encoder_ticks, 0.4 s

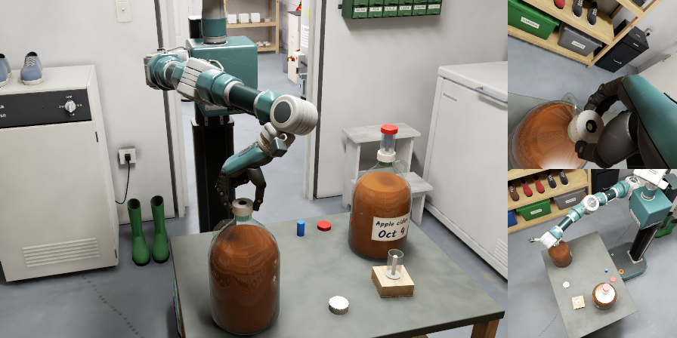R joints 99 -10 -118 22 -84 116 -44, 655 -49 293, 0 0 -100, -37 -93 0, 38, tips 15 18 124, 24 70 125, 6 71 125, -10 43 56, -22 42 51. Torso joints 646. Base. Camera 1525 -219 792, -88 20 -43, 23 97 -1
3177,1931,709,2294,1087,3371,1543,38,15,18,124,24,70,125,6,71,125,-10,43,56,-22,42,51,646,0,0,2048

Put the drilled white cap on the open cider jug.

3227,2011,716,2502,1071,3300,1518,42,15,15,124,24,73,125,6,73,125,-10,42,56,-21,41,52,646,0,0,2048
